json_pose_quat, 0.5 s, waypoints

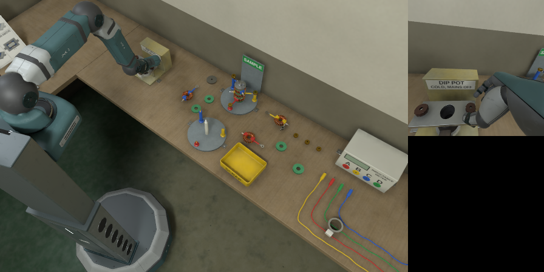R 681 -59 107, 41 40 -82, 69 -72 0, 27, tips 15 18 124, 15 75 126, 6 44 74. Base. Camera -320 -703 1279, 49 19 -85, 29 -95 -5
{"arm": {"position": [0.681, -0.059, 0.107], "rotation": [0.114, -0.885, -0.357, -0.277], "gripper": 0.027, "thumb": [0.015, 0.018, 0.124], "index": [0.015, 0.075, 0.126], "middle": [0.006, 0.044, 0.074]}, "base": [0.000, 0.000, 0.000]}

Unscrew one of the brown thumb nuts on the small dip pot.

{"arm": {"position": [0.683, -0.058, 0.088], "rotation": [0.113, -0.884, -0.358, -0.277], "thumb": [0.015, 0.018, 0.125], "index": [0.015, 0.076, 0.126]}}
